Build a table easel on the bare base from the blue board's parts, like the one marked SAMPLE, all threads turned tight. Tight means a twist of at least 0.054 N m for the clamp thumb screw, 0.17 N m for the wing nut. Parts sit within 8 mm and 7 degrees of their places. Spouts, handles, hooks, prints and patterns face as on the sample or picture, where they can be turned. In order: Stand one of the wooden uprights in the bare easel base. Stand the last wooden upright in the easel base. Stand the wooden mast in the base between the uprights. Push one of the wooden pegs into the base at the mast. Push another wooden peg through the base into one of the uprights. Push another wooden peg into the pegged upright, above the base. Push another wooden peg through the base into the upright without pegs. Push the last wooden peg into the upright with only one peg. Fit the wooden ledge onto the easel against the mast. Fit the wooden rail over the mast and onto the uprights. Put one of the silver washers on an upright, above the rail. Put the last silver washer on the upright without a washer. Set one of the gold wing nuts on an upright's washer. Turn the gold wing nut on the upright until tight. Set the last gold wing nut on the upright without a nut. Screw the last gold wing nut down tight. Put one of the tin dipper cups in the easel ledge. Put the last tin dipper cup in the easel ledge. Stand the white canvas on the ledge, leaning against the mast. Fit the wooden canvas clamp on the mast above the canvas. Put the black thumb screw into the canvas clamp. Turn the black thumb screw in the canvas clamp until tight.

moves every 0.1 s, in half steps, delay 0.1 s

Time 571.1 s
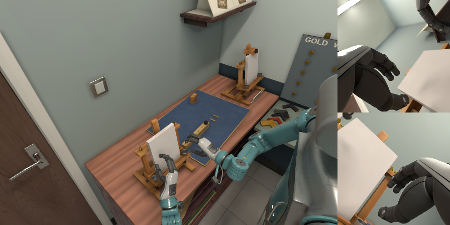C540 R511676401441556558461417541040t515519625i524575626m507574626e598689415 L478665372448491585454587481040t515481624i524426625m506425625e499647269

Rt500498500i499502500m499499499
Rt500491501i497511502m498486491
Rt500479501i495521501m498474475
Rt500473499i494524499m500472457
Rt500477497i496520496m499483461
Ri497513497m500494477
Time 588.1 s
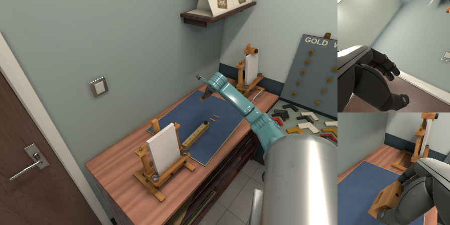C540 R540661475464588530565501576032t515514624i515577625m506545563e590656407 L426666300436496577462588472040t515481624i524426625m506425625e460647203

B493565480
B494561481
B494557483
B495552484
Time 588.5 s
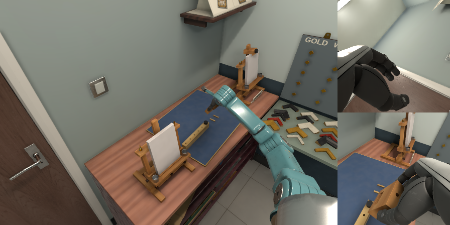C540 R544660449465588532569501572032t515514624i515577625m506545563e590656377 L419666282440496580461588475040t515481624i524426625m506425625e448646182

B495546486
B496539488
B496531490
B497524492
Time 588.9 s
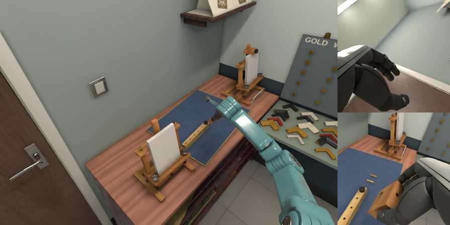C540 R545660431467588534572501569032t515514624i515577625m506545563e589656356 L414666269444496583460588476040t515481624i524426625m506425625e438646167

B498516495
B499507498
hold
hold
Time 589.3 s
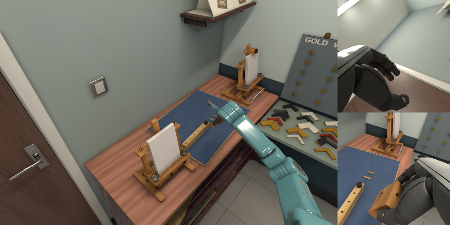C540 R546660426467588534573501568032t515514624i515577625m506545563e588656348 L412666265445496583459588477040t515481624i524426625m506425625e434646162

hold
hold
hold
Rt500522496
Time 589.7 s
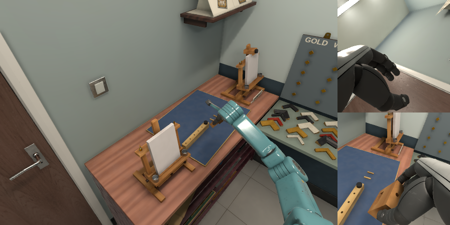C540 R546661426467588534573501568032t515514624i515577625m506545563e588656348 L413666266445496583459588477040t515481624i524426625m506425625e434646162

hold
hold
R490492495504500504500 L511496513498500496500
R475484489506498508500 L526494529497502490500
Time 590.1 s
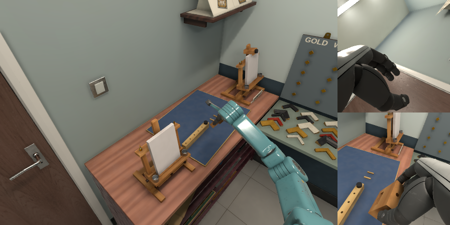C540 R546660426467588534573501568032t514514624i515577625m506545563e588656348 L413666266445497583460588477040t515481624i524426625m506425625e434646162

R455470481513496515500 L545488551495504482500
R436460472519496521500 L558486567493504476500
R424452466524494525500 L565484576492504472500e495502546
R418448465524494525500 L567484578492504472500e495502558
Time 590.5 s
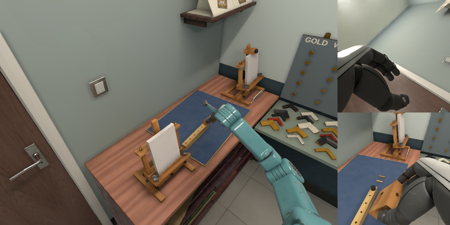C540 R535653422456579543571501570032t513514624i515577625m506545563e586658348 L423664277447508584472592474040t515481624i524426625m506425625e434647166

R418448463524494527500 L565482580492506474500e498504564
R418448465526494527500 L565484580492506474500e500508568
R418448465526494527500 L565484580492504474500e504506574
R416448465524494527500 L563482580492504474500e509504578
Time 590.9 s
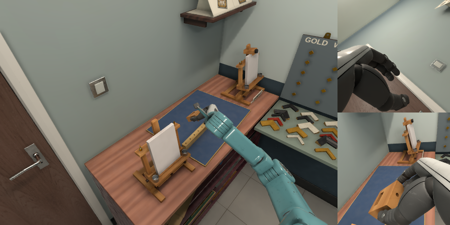C540 R516641415441560554568501573032t513514624i515577625m506545563e580660349 L437661295453522585489595469040t515481624i524426625m506425625e433648180

R418448465524494527500 L563482580492504474500e513502581
R416452465526494527500 L563484578492504474500e519502583
R414460467524496525500 L561484575495504476500e523498579
R412472469521500523500t503522496 L554486569495504478500e524496573
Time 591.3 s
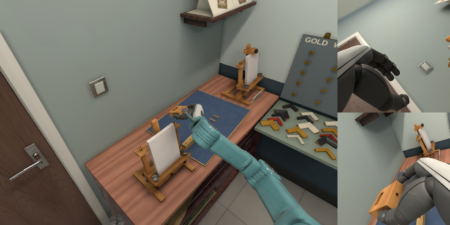C540 R498630408430538560565500576032t513514624i515577625m506545563e569662350 L451658312461535585506593464040t515481624i524426625m506425625e436649197

R410494471519506519500 L539490552495502484500e519496555
R410512475515510515500 L524494533497502490500e514496533
R429516480511510511500 L511496513e507498514
R455510487506506508500
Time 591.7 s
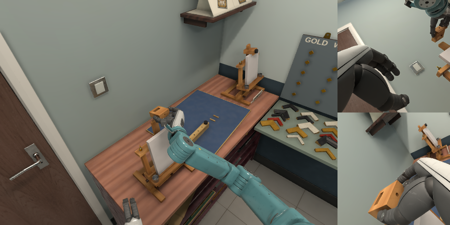C540 R479629403429521568569500572032t514514624i515577625m506545563e553665347 L459657322466541585515591462040t515481624i524426625m506425625e440648209

R480506493 L502500500
hold
R500502500500500500500
hold
hold
